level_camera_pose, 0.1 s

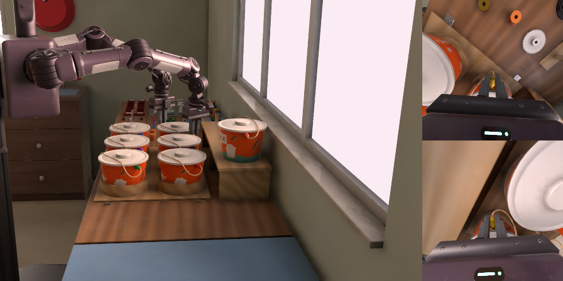R -62 522 1898, -8 99 9, -74 0 -67, 12. L -209 524 2064, 0 100 0, 75 0 67, 12. Base. Camera 644, 1 28 96, 100 -2 0
R484631724492599509426500433012 L448631766500600500575500567012 B500500500

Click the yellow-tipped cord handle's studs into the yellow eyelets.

R484631725492599509426500433008 L448631766500600500575500567008
